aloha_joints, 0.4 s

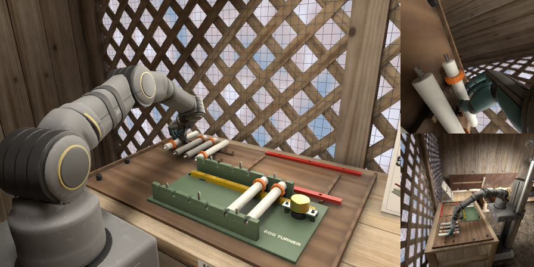R joints -20 69 -10 51 -104 -43 50, 658 276 904, 47 14 -87, -1 99 15, 17, tips 13 25 104, 18 54 105, 3 54 105. Torso joints 593. Base. Camera -118 -438 1300, 74 59 -34, 61 -79 -4
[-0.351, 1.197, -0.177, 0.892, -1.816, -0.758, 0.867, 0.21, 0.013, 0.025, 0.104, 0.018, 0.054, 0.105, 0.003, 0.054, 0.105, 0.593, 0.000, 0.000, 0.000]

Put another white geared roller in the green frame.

[-0.386, 0.803, -0.122, 1.454, -1.502, -0.372, 0.709, 0.03, 0.014, 0.035, 0.101, 0.017, 0.046, 0.103, 0.003, 0.050, 0.103, 0.593, 0.000, 0.000, 0.000]
